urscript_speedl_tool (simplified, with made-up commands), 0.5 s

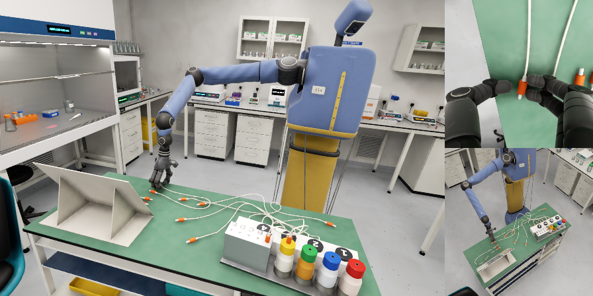R -287 711 1118, -7 99 -14, -37 -15 -91, 24, tips 0 -24 159, 15 23 160, -15 23 160. Base. Camera 718, 2 38 92, 100 -6 0

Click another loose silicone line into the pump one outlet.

speedl(in_tool([0.004, -0.018, 0.002, 0.18, 0.03, 0.00]), a=5)
rq_move(215)
set_thumb([0.000, 0.000, 0.000])
set_index([0.000, 0.000, 0.000])
set_middle([0.000, 0.000, 0.000])
set_base([0.000, 0.000, 0.000])
